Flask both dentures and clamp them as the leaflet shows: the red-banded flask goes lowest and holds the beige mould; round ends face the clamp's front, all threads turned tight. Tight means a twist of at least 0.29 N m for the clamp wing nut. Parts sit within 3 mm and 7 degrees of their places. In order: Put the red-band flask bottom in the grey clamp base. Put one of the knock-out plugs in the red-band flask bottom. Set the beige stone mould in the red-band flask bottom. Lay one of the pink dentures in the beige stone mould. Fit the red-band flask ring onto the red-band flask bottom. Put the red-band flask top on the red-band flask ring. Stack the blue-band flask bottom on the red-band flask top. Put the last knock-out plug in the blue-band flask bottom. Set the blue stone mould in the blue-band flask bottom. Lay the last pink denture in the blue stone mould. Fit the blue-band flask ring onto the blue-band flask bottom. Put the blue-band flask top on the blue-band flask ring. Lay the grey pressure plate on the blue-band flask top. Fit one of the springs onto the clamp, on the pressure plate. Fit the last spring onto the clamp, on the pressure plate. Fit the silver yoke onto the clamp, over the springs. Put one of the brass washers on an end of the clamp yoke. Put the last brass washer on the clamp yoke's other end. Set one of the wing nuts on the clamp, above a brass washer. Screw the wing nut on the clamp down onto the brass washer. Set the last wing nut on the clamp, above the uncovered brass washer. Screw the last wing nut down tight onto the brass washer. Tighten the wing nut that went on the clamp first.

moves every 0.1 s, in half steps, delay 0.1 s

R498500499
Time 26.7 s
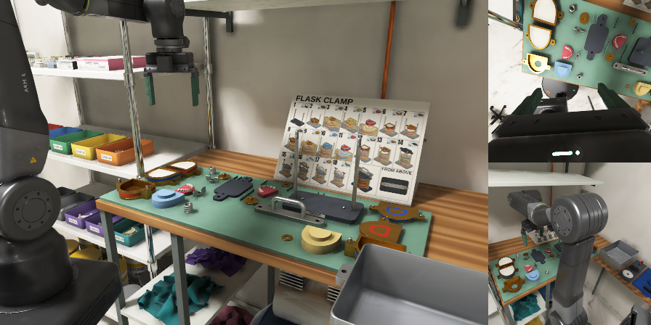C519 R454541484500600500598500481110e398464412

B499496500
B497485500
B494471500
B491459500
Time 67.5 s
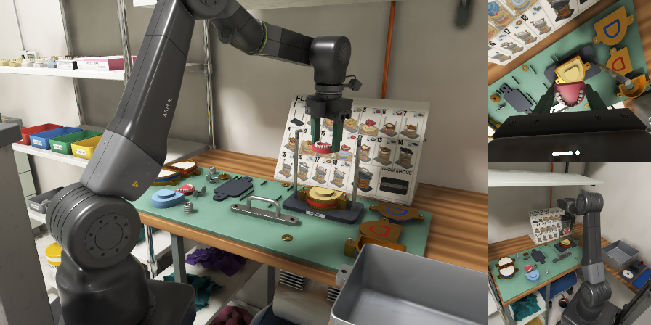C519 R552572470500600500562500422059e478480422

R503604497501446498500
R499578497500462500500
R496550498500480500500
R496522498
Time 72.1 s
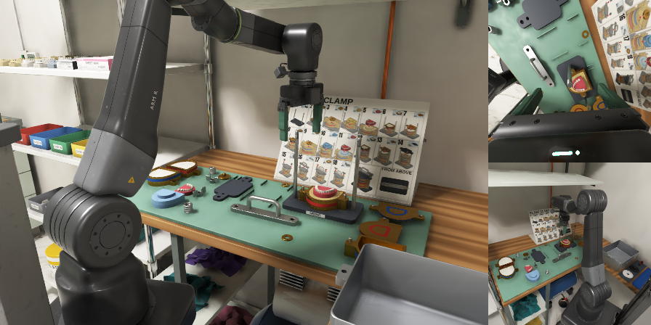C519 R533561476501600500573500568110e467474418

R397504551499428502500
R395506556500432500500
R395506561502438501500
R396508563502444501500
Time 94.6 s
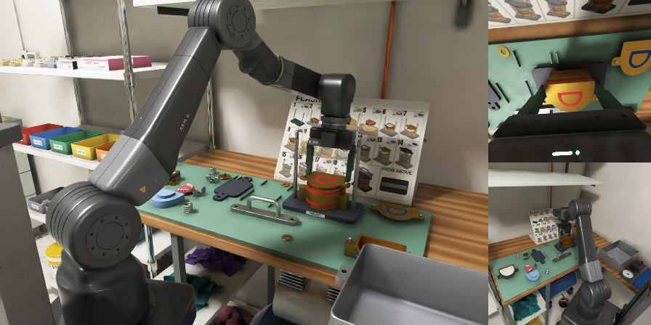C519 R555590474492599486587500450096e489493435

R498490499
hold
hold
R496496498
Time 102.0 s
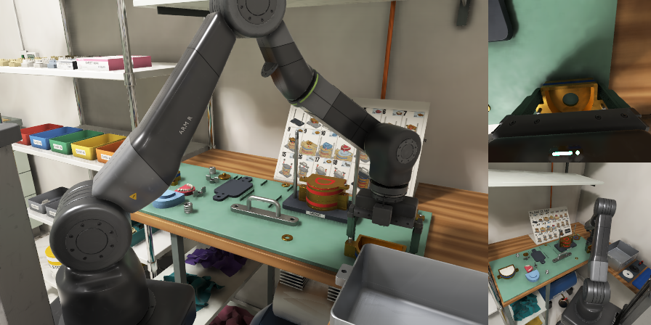C519 R570609413500600500586500450110e502488405

R498500499500500500460
R498498499500500500460
R498498499500500500490
R498498499500500500490
R498498499500500500490
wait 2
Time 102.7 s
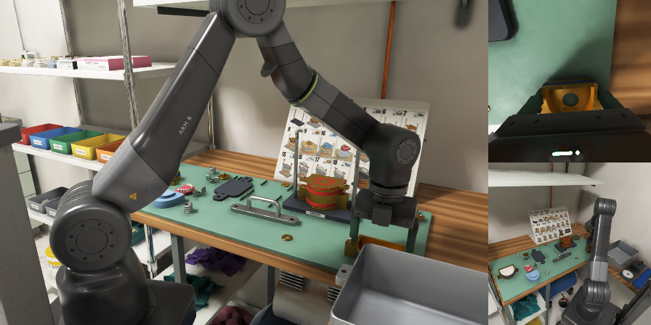C519 R570609413500600500586500450096e501488405

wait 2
R498480499
R497460503
R491436518
R483416536
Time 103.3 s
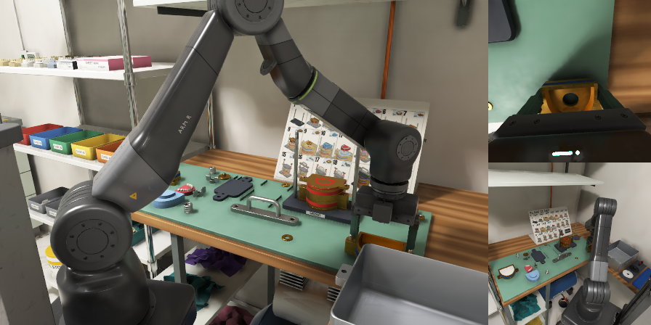C519 R570606413500600500586500450096e500486405

R479406552
R476402559
R476402564
R474402567
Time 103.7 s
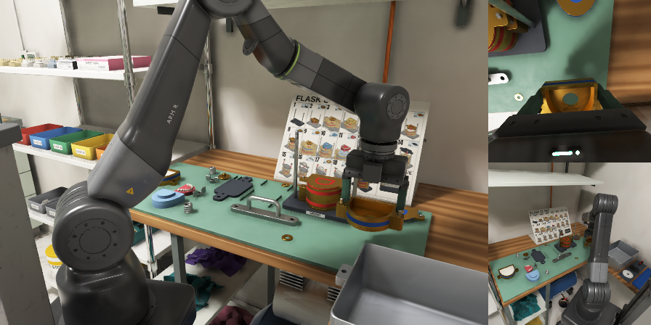C519 R566588423500600500586500450096e489480406

R476404570
R474406574
R476412579
R477416581
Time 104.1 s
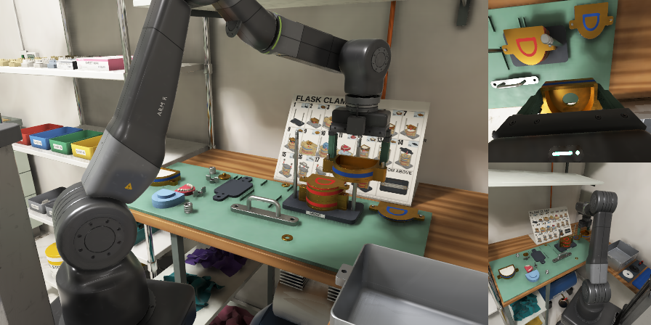C519 R561568439500600500586500450096e479476408

R477424588
R478434590
R483456584
R489478569
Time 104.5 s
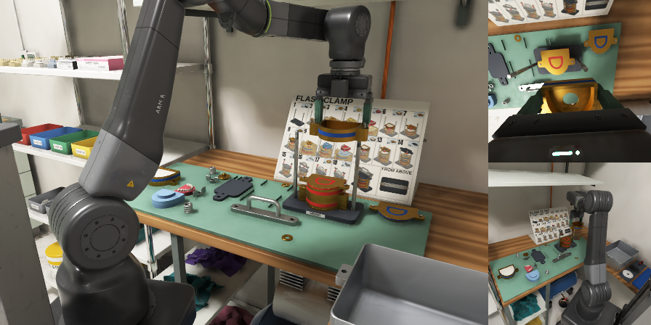C519 R556553458500600500586500450096e476476413

R493518553
R495554539
R494584526
R495598513
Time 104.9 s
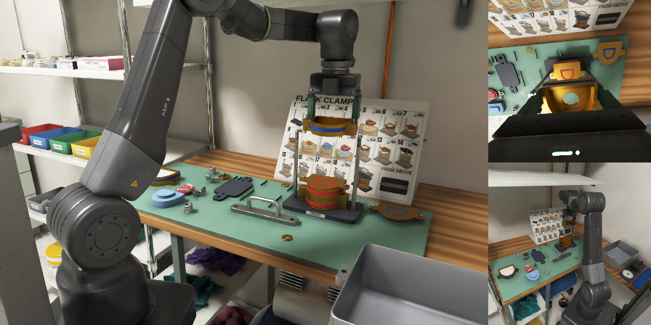C519 R554557470500600500586500450096e478479420

R496602505
R497592501
R496568498
R496540498
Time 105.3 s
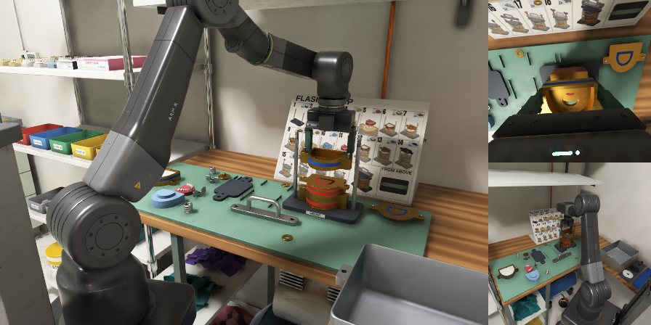C519 R554580473500600500586500450096e482484426

R496514498
hold
R497492497
hold
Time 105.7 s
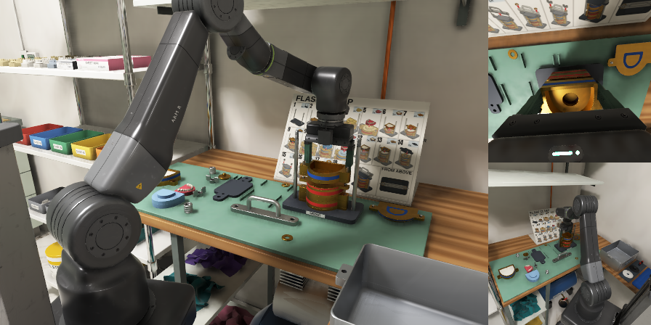C519 R554586473500600500586500450096e484485427

R497494497
R497498497497500501500
R496502498497500503500
R498504499
R496504498
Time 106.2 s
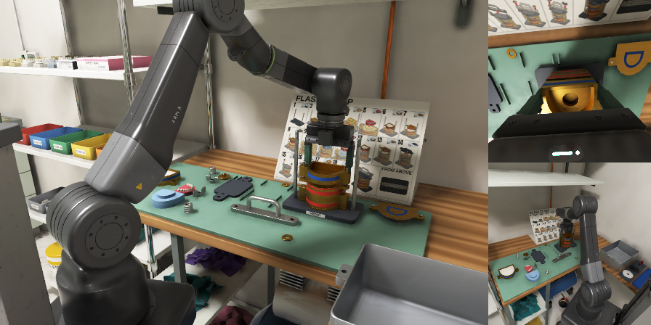C519 R554587473499600499586500450096e485486428

R497502497
R496502498
R497500497
hold
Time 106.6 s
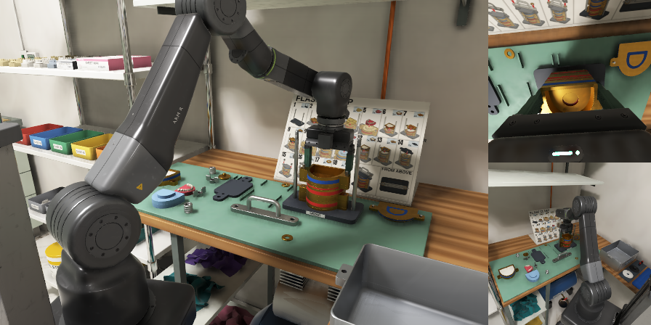C519 R554589473499600499586500450096e485487429

hold
R498492499500500500500
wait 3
R497498497500500500510
R497498497500500500509
hold
hold
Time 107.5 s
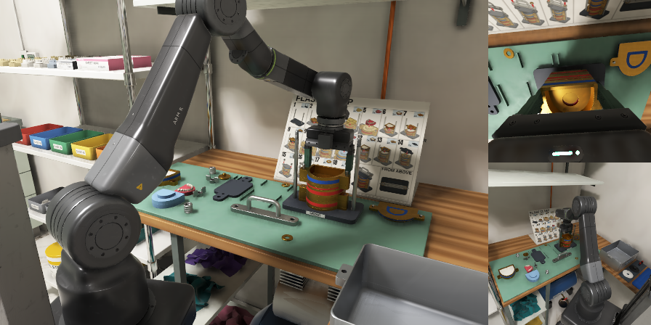C519 R554589473499600498586500450096e485487429

hold
hold
hold
R497486501503500499500
R497468501
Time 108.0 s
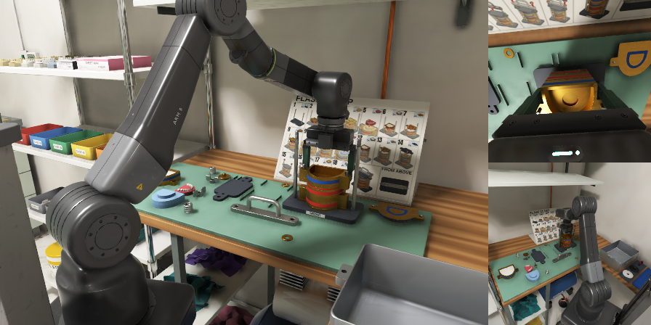C519 R554589473499600499586500450105e485487429

R490446504
R479434513501500498460
R458440533501500498460
R438458550500500500460
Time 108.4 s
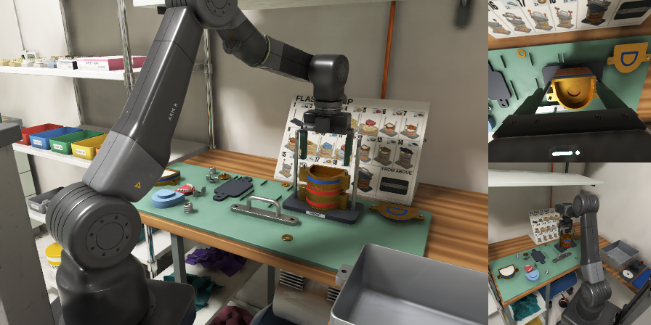C519 R551577475500600500586500450105e481484426

R419474566
R409482573500500500460
R404492575500500500460
R402502574502500501465
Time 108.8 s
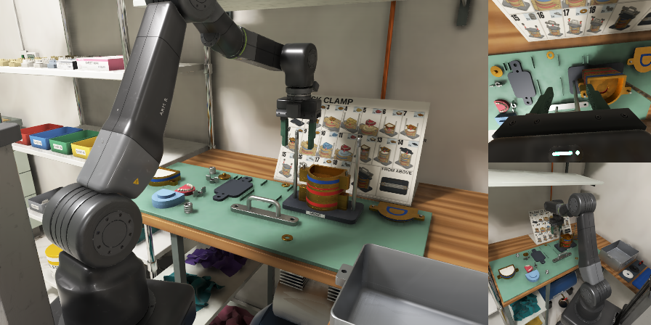C519 R534572490501600499586499450065e472481429

R401514572
R403524568
R404534566
R404542564
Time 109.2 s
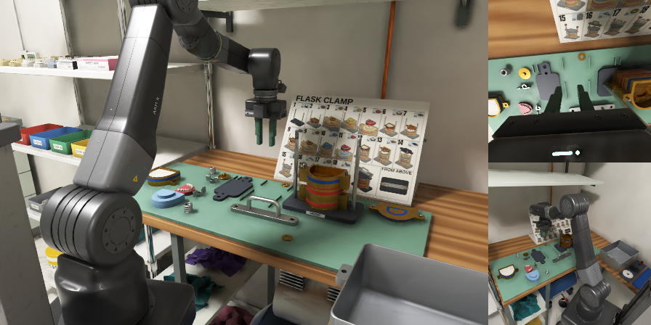C519 R512576506500600500586500450030e463481435

R408552562
R411558559
R418558553
R426556548
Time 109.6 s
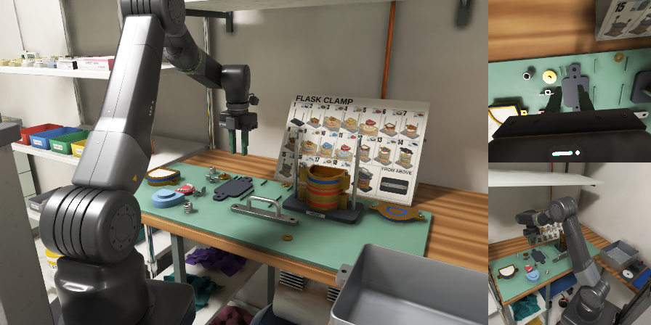C519 R492588519500600500586499450030e456486445

R446546532
R467534517
R487518505
R496508500
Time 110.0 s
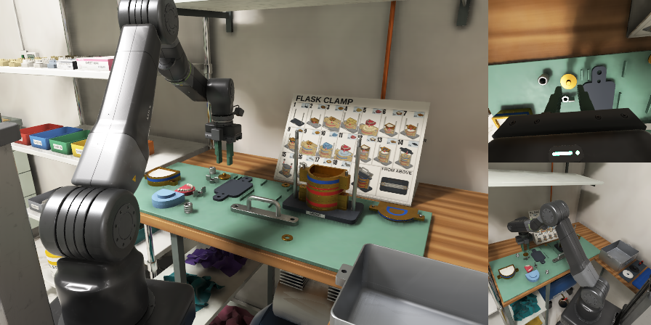C519 R482598526500600500586500450030e451491452

hold
hold
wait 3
R503496499
hold
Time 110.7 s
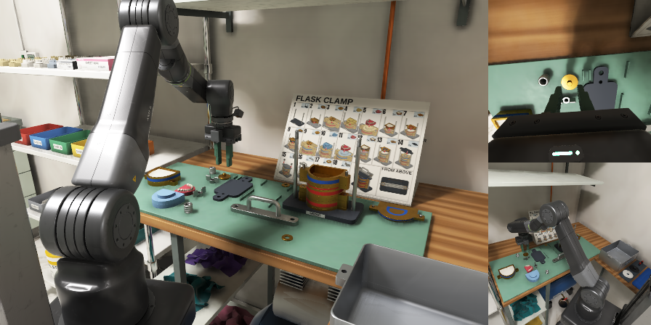C519 R482598526500600500586500450030e451491453

hold
hold
R497512497
R497526497
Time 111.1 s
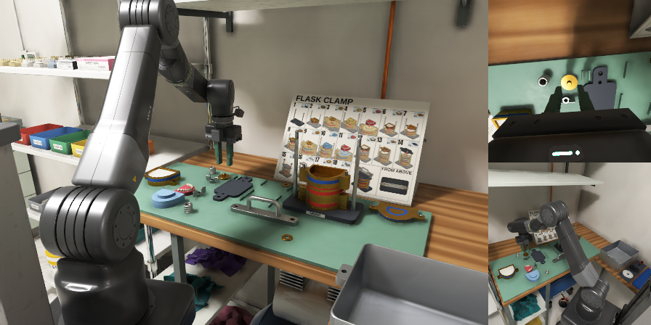C519 R482598526500600500586500450030e451491453

R497534497
R499536497
R499532497
R499522497
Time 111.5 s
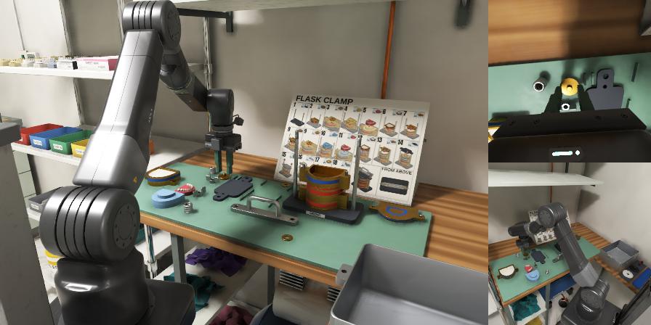C519 R482605526500600500586500450030e452494455

R499508497500500500500
hold
R501500498500500500470
hold
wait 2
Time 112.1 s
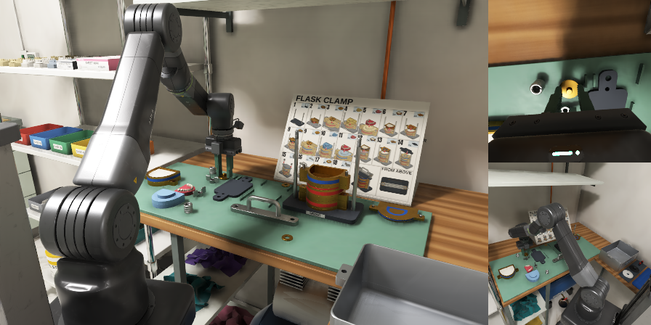C519 R482608525500600500586500450030e452495457

hold
hold
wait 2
R499480497
R502462496
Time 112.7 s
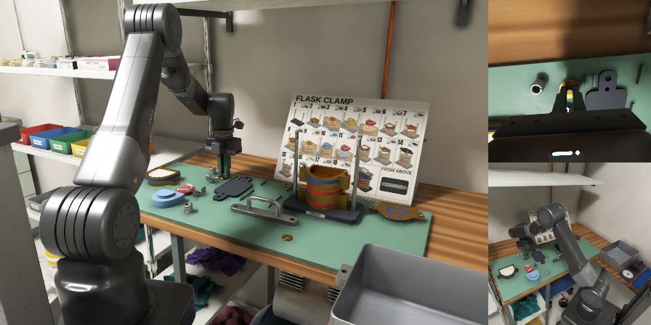C519 R482608525500600500586500450011e452495457

R514444486500500500500
R529434471
R543422459
R555414451
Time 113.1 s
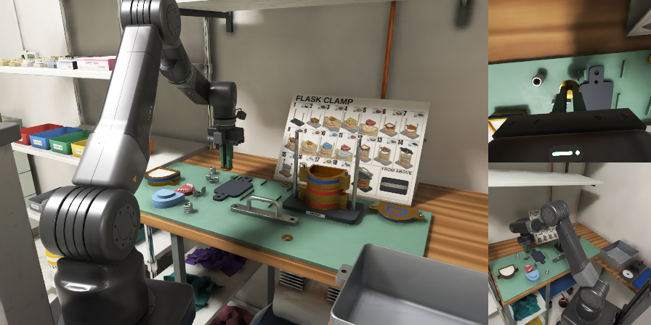C519 R485597523500600500586500450011e453490451

R559414446
R561418445
R565420442
R566424440
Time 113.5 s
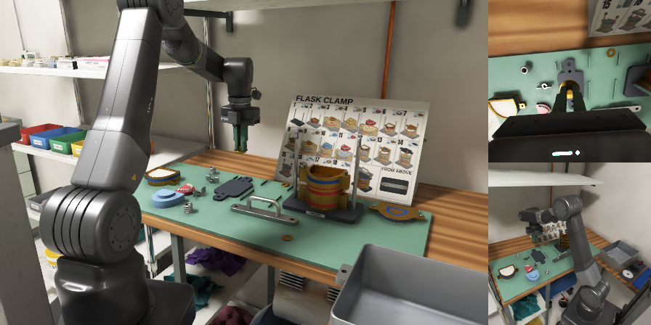C519 R498579512500600500586500450011e456482438

R569430438
R572434436
R575440433
R576444432
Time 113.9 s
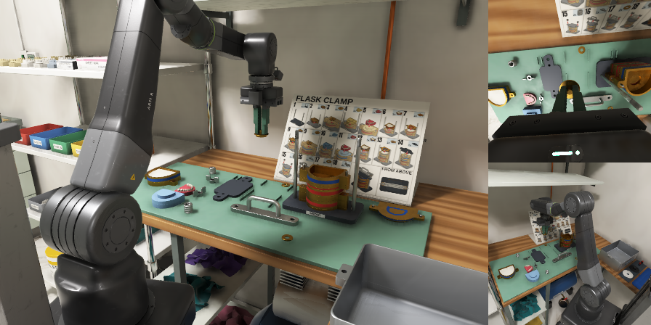C519 R514564499500600500586500450011e460477428

R578450431
R581458429
R582468428
R579482429
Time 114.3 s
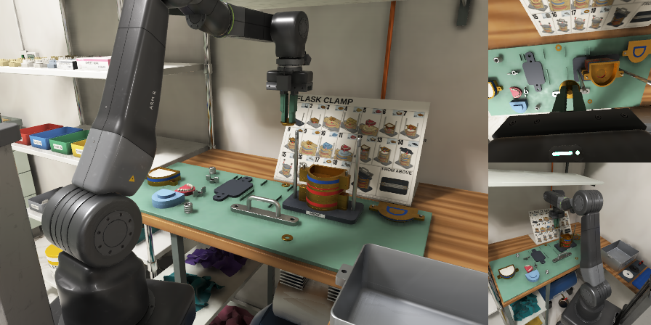C519 R531553484500600500586500450011e466475421

R568512439
R555548451
R538580466
R523600477
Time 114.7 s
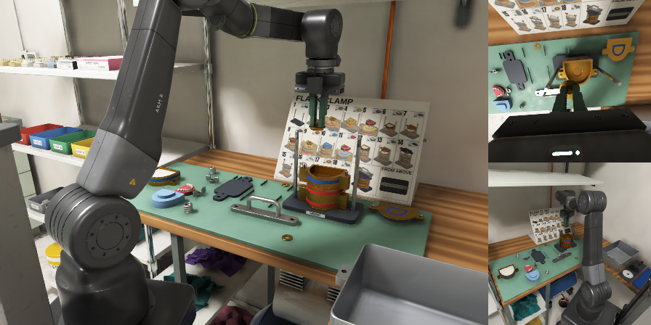C519 R547556471499600500586500450011e473477419

R512604487
R503596493
R500572496
R497546497
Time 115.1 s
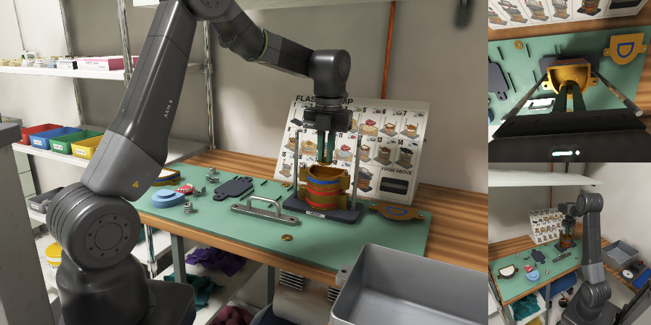C519 R551578468500600499586500450011e480481423

R497520497
hold
hold
hold
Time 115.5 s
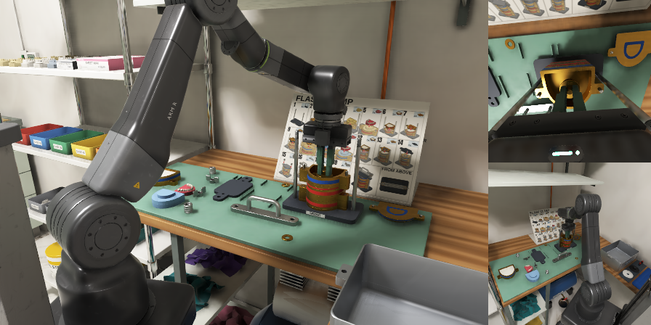C519 R551585467500600500586500450011e482483424

hold
hold
R496498500
hold
R496496498
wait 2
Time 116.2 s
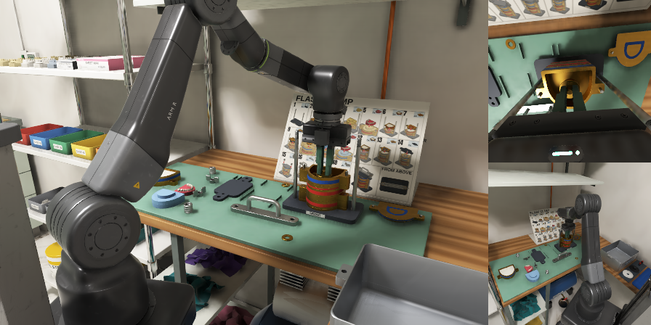C519 R551585468500600500586500450011e481482424

R498500499
R499502497
R499504497
R499506497
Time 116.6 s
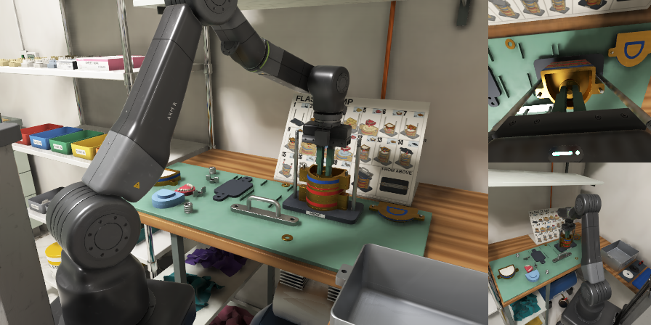C519 R551585467500600500586500450011e482483424

R496508498
R496510498
R496508498
R497506497
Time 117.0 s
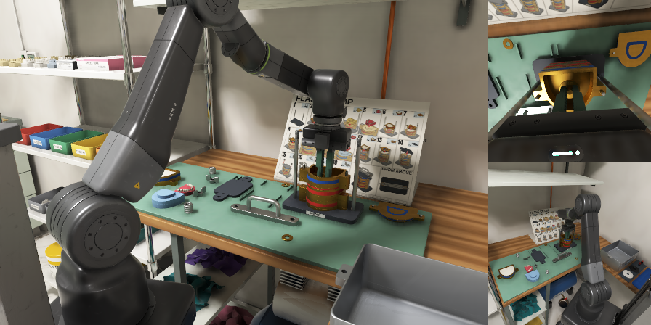C519 R551587468500600500586500450011e482483425

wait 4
R496500498
R496502498
hold
hold
R498498499
hold
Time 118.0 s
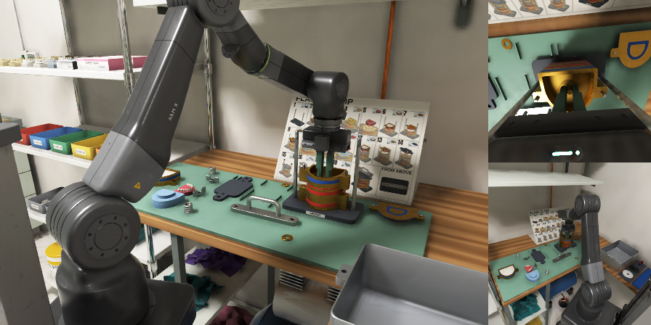C519 R551588468500600500586500450011e483483425

hold
hold
R496498498500500500510
R496498498500500500509
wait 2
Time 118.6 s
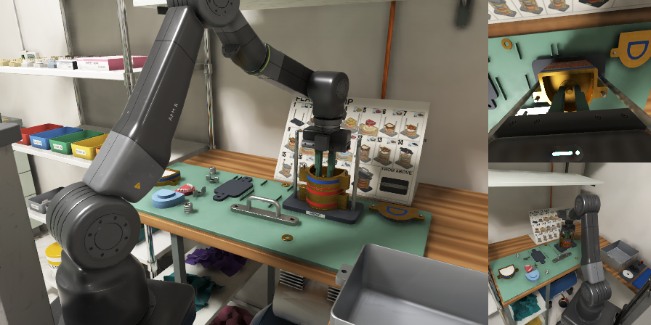C519 R551588468500600500586500450020e483483425

R499496497
R499482497
R495462496
R483442495
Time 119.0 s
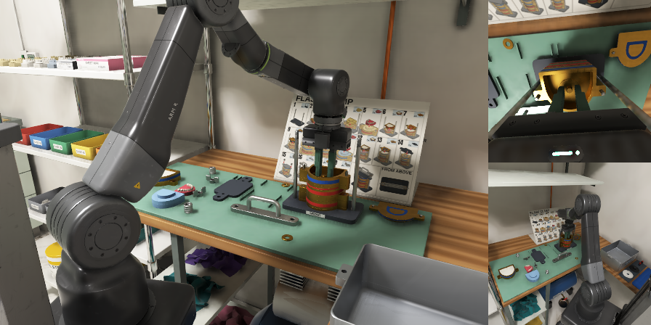C519 R551586467500600499586500450020e482483425

R469434492500500500540
R441454485500500500540
R415484480500500500540
R394498480500500500540
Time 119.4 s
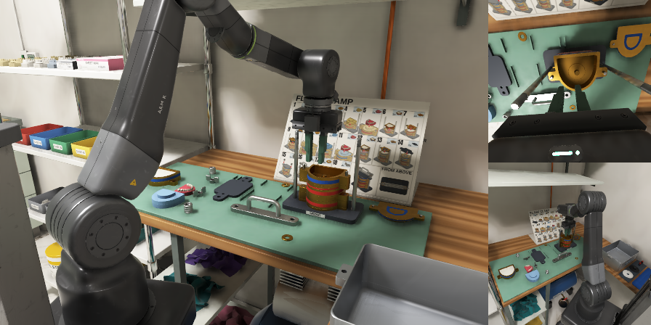C519 R542575465500600500586500450032e474477419

R379500483500498500521
R373500487
R373502493
R376502503
